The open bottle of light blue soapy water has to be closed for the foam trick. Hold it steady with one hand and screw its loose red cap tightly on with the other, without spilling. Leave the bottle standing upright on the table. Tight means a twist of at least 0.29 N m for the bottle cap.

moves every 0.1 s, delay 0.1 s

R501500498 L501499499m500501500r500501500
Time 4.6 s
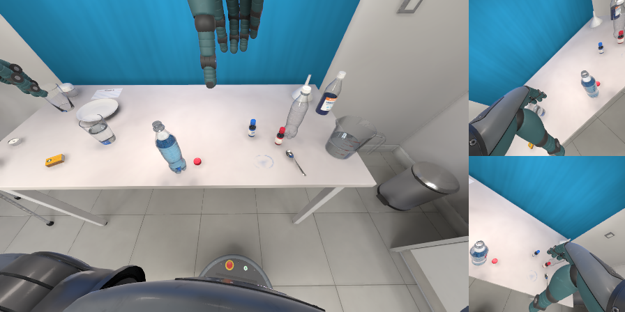C553 R493524317500600500516500599096t515488623i521606624m504606625r487607622l472604602e551495270 L400542311500600500484500401096t515512623i521394624m504394625r487393622l472396602e387549255

R500503500500500502500t500505501i500495501m500495500r500495500l500497502 L501501498t500494501i500506501m500506500r500506500l500504502
R499507501501499505500 L501504498t500489501i500511501m500512500r500512500l500509504
R498515504501499509500i500495501m500495500r500495500l500497502 L500509497t500488501i500512501m500512500r500512500
R496523506501499514500t500504500i500496500m500495500r500495500l500496502 L499514496t500487500i500512500m500512500r500512500
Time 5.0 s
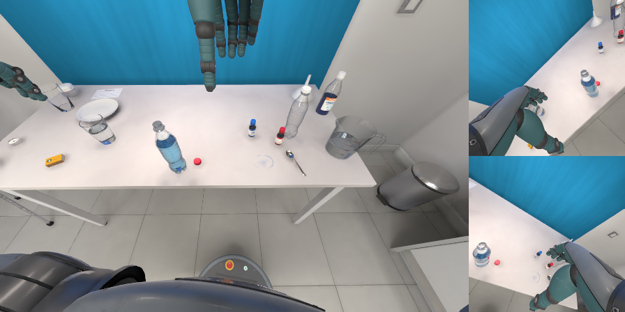C553 R493527318495600501515500599094t515492624i521601625m504602625r488602622l472602604e553496271 L400543310500600500484500401086t515504624i521403626m504402625r487402622l472402605e387550254

R494528507501498517500t500506501m500499500 L498520496500501500500t500488500i500511500m500512500r500512500l501505503
R493529508501498518500t500516502i500493501m500497500 L497526495t500488500i500511500m500512500r500512500l501509503
R493529508501498518500t500504501i500499500 L497530494500501500500t500498500i500500499m500501500r500506500l501510503
R492530508501498518500t500497499i500501500 L497533494500501500500t500487499i500506500m500502500r500505500l500510501
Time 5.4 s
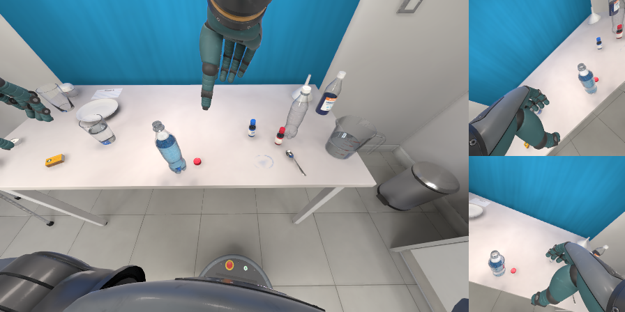C553 R488541323467594501512503599077t515504626i521594626m504598625r488598622l472598606e566506278 L398555309500600499483500401058t515489624i521417625m504417625r488417622l473412609e387561249

R493530508501498518500 L497534495501501500500t500499500i500503500m500503500l500503500
R493530507501499518500t500495499 L497534497500501500500t500496500i500505500r500503500l500504500e506523481
R493530507501499518500 L498534499500502500500i500503500m500505500r500502500e505516477
R493530508501498518500 L498535500t501485498i500507499m500503499e506515479
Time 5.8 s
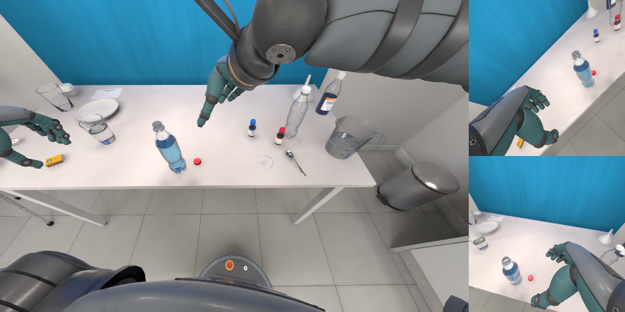C553 R483552326445583501509504600086t515497624i521597626m504597625r488598622l472598606e572515281 L397569308500600500481500402051t515486624i521420625m504419625r488420622l473418609e389569244

R493530509501498518500 L499534502t500499500i500501500m500502500e507516484
R492530509502498519500 L500534506500501500500
R492531508502498518500 L501533509
R492531508501498518500 L502532512501501501500
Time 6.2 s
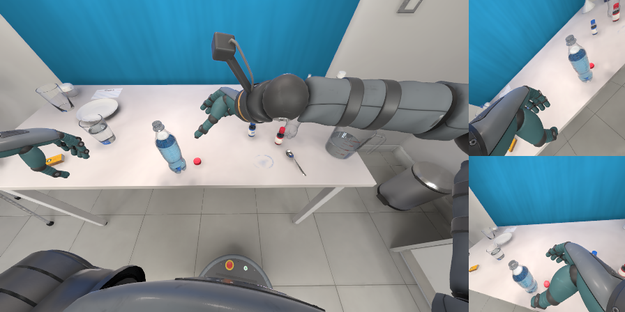C553 R479565330424565500504504600086t515496624i521597626m504597625r488598622l472598606e579531285 L396584310500600499479499402046t515482624i521422625m504422625r488421622l473419609e392575236

R492531508501499518500 L504528517501501501500e504508503
R492530508501499518500 L506525522500501500500t500501500
R491531508502498518500 L507520526501501500500
R491532508502498518500e490569488 L508515528501501500500
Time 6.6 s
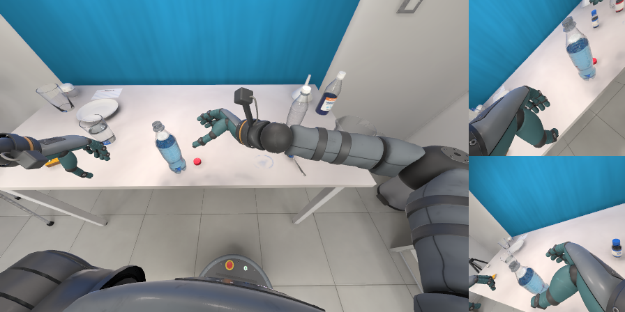C553 R474578334409542498500504600086t515496624i521597626m504597625r488598622l472598606e580554287 L398597319500600499478499402048t515484624i521422625m504422625r488421622l473419609e394579237

R491532508501499518500e484570482 L509510529
R490532507501499518500e477562480 L510506529501501500500
R488532505501499518500e472551480 L509502525501501500500
R487531504501498518500 L507500520
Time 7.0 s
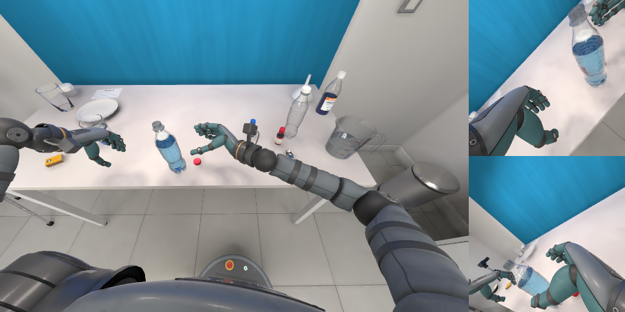C553 R469591338401516496496501600086t515496624i521597626m504597625r488598622l472598606e574583280 L401602332500600500476500403048t515485624i521422625m504422625r488421622l473419609e391573245

R488524501501499513500 L505499514
R491515499500500506500 L504499508
R495507498 L503499503
hold
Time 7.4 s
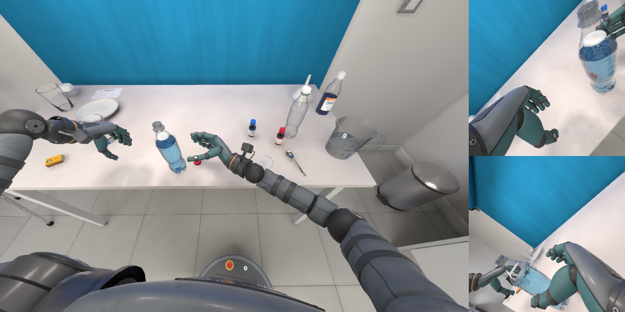C553 R464601339400500495495500600086t515496624i521597626m504597625r488598622l472598606e563596274 L403602338500600500476500403048t515485624i521422625m504422625r488421622l473419609e389568250

R500500499
hold
hold
R501499499
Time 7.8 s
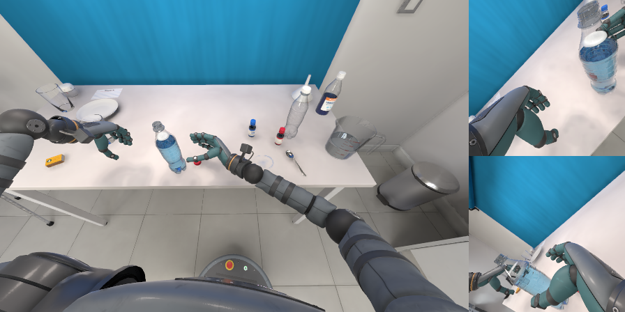C553 R463601339400500495495500600086t515496624i521597626m504597625r488598622l472598606e563596274 L403602338500600500476500403048t515485624i521422625m504422625r488421622l473419609e389568250

hold
R502498498 L502498497
hold
hold
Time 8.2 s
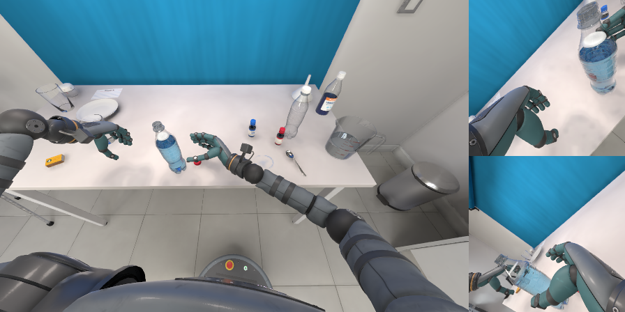C553 R464600339400500495495500600086t515496624i521597626m504597625r488598622l472598606e563596274 L403602338500600500476500403048t515485624i521422625m504422625r488421622l473419609e389568250

L501499499500501500500
hold
R500499499
R496499499
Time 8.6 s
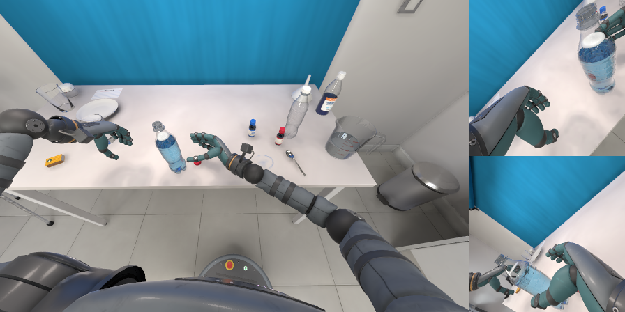C553 R464600339400500495495500600086t515496624i521597626m504597625r488598622l472598606e563596274 L404602338500600500475500403048t515485624i521422625m504422625r488421622l473419609e389568250

R489500499
R480500498
R473500498t500503500i500498500m500497500r500497500
R470500497t500504501i500499500m500499500l500497501
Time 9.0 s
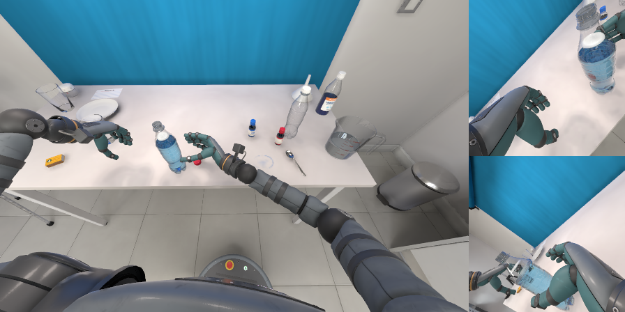C553 R455601338400500495495500600085t515497624i521597626m504597625r488597622l472598606e555597275 L403602338500600500475500403048t515485624i521422625m504422625r488421622l473419609e389568250

R471499497t500512501i500495501m500497500r500495500l501495502
R479499498t500504500i500496500m500495500r500496500l500499500
R488500498500501501500t500507499i500491499m500490500r500492500l500497502
R495500498t500507499i500492499m500488500r500488500l500493502
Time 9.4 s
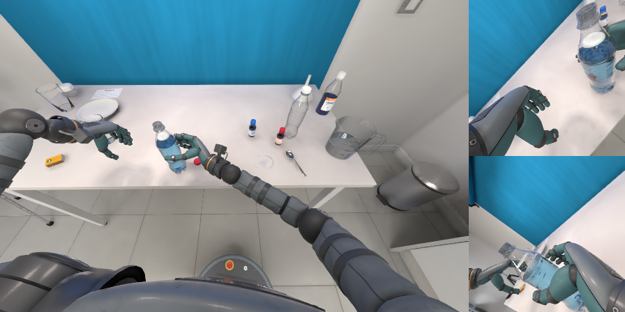C553 R446601338400500495495500600072t515505625i521592626m504593625r488592622l472595607e547598275 L404602338500600500475500403048t515485624i521422625m504422625r488421622l473419609e390568250

R500499499500500500500t500509500i500490500m500488500r500488500l500487502
Rt500511500i500488500m500488500r500488500l501485501
R501499499t500507500i500497500m500500499r500499500l500495500
Rt501519498i500495499m500500499r500498500
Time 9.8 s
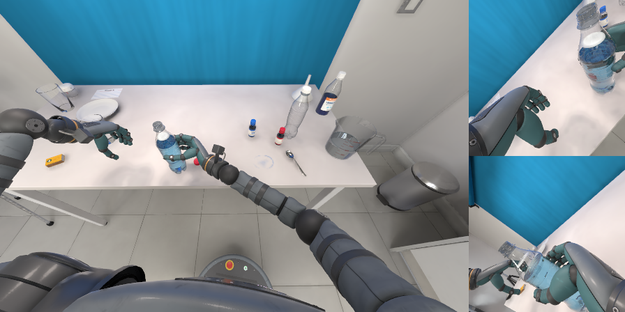C553 R445601338400500495495500600057t515508625i521581626m504581626r487580622l473580609e546598275 L404602338500600500475500403048t515485624i521422625m504422625r488421622l473419609e389568250

Rt502531495i500491499m500498499r500497499
Rt502528495i500488499m500494499r500496499
Rt502529494i500482498m500489499l500497500
Rt501527494i499481497m500488498r501495500l500495500
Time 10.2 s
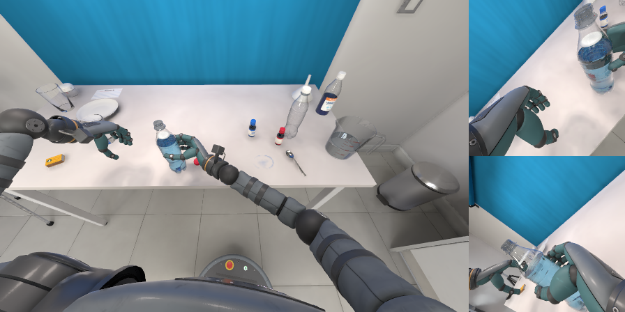C553 R445601338400500495495500600053t516515624i521582625m504583625r487582621l472582609e546598275 L404602338500600500475500403048t515485624i521422625m504422625r488421622l473419609e389568250

hold
Rt501527494r500495500
hold
R501498499
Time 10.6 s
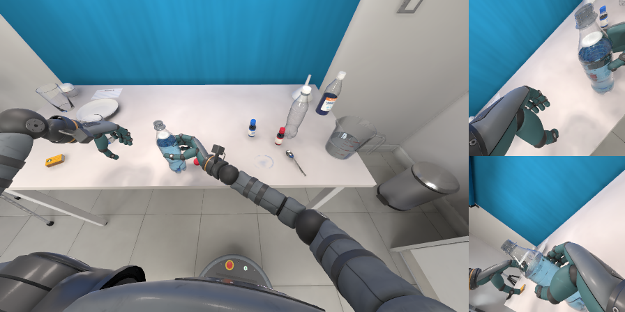C553 R445601338400500495495500600049t516515624i520580625m504580625r488580622l472577609e546598275 L404602338500600500475500403048t515485624i521422625m504422625r488421622l473419609e389568250

R501495499t500527494i500484498r500495499 L505500499
R502490499 L510502499
R503481498 L517503500
R509476498 L524504501
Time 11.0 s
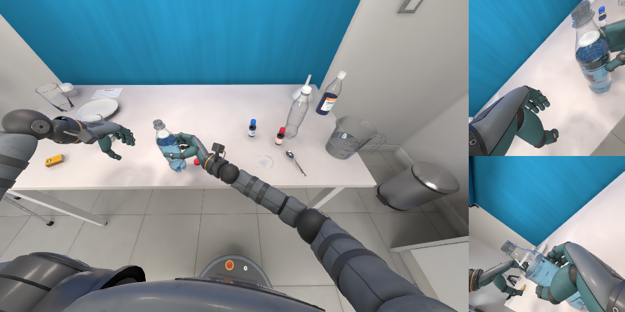C553 R445598338400500495495500600049t514515624i520579625m503580625r487580622l472577609e547598275 L407603338500600500475500403048t515485624i521422625m504422625r488421622l473419609e390567250

R523481500500501501500 L531506502
R534489501500502500500 L536508503
R535496501e526499495 L533507503
R530499501501501501500e522499495 L527505502e497464515
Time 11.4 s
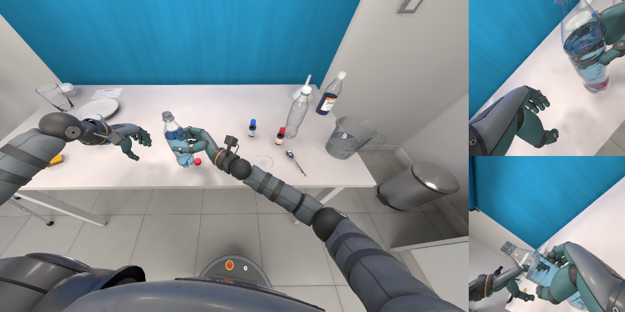C553 R457592339400500497497500600049t513515624i520579625m503579625r487580621l472577609e558597274 L421606340500600500475500403048t515485624i521422625m504422625r488421622l473419609e388560255

R530501500e523496497 L523505501
R536501501500501500500t504527494m501492499e529490498 L527507501500499500500e509433530
R542501501500502500500e534485498 L535508502
R546503501e536481497 L543509503
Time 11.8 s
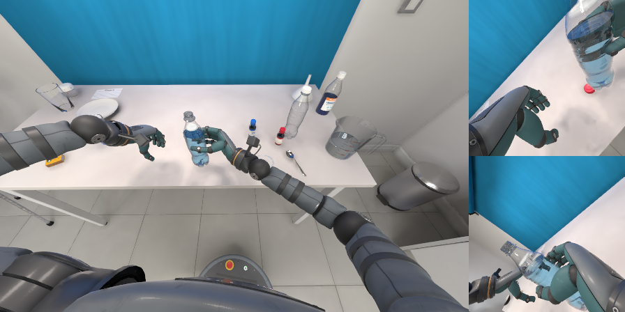C553 R470593340400500499499500600048t514515624i520579625m504579625r487579621l472577609e567595273 L431609341499600500476500403048t515485624i521422625m504422625r488421622l473419609e390541263

R546503502500501500500e534479498 L543509504
R541504501500501500500e529479498 L541509503500500499500
R535506501e522482498 L538509503
R523509500500501500500e512489499 L533507503
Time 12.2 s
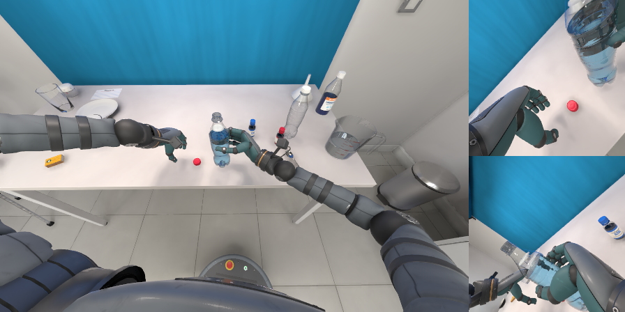C553 R491596341400500501501500600048t514515624i520579625m504579625r487579621l472577609e584586269 L451614343499600499475499403048t515485624i521422625m504422625r488421622l473419609e401531283

R512512499e503495501 L527506502e523495524
R505511499 L519504501e519492518
R502507499 L511502500e514495512
L505500500e507498506
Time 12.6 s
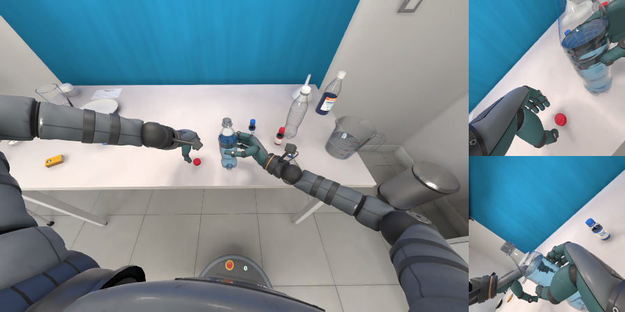C553 R494600341400500502502500600048t515515624i520579625m504579625r487579621l472577609e585585269 L460616344500600500476500403048t515485624i521422625m504422625r488421622l473419609e407529289

R500501498500500500500 Le504499503
hold
hold
hold
